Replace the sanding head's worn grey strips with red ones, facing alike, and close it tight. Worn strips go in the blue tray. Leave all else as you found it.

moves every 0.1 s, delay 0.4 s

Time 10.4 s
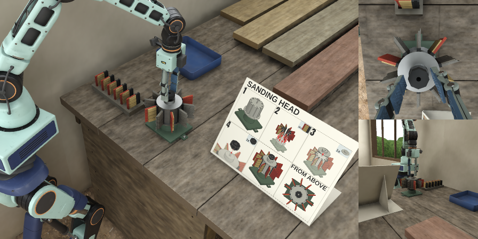C543 R499732538500600500554500584052e428620510

R500500500499555501500
R500500500499554501500
R500501499498555501500
R500501500498555501500
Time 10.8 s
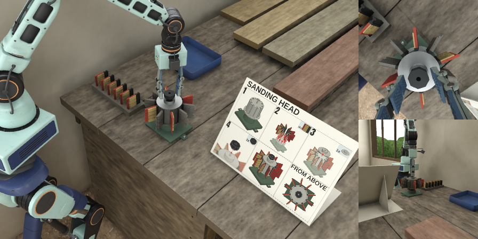C543 R499731538500600500598500522052e427619515

R501501501499555500500
R501500500499554500500
R500500499499554501500
R500500500499554501500
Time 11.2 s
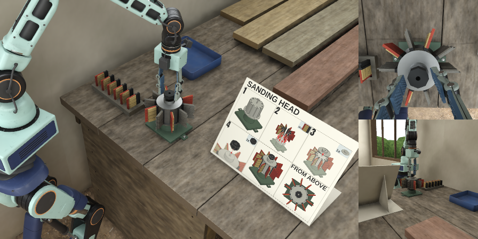C543 R499732538500600500582500443052e425620521

R500501500499555501500
R500500500499555500500
R500500500499555500500
R500501500499555501500
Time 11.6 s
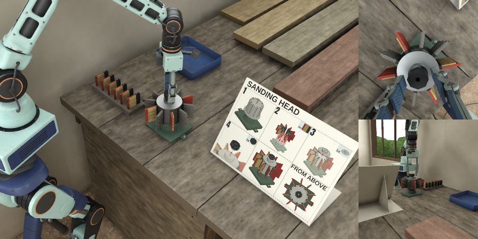C543 R499731538500600500514500401052e423621527

R501501499499556501500
R501501499499555501500e496508519
R500500500499555500500
R500500501499553500500
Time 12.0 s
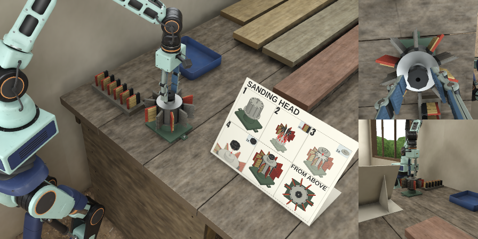C543 R499731538500600500437500423052e421623533

R500500500499547501500
R500501499499538501500
R500501500500521500500
hold
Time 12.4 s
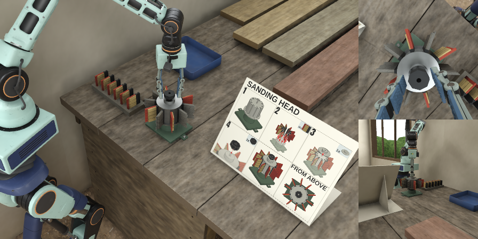C543 R499732538500600500400500494052e420627541

hold
R500500500499500500474
hold
hold
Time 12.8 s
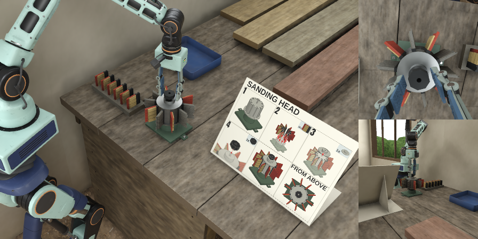C543 R499732538500600500408500539052e419629545

hold
hold
hold
R501500500500497500500
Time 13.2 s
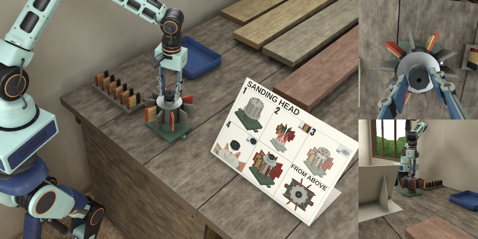C543 R499732538500600500408500539039e419629546

R501500500501484500500
R501500500501468499500
R501499500501457499500
R501499500502451499500
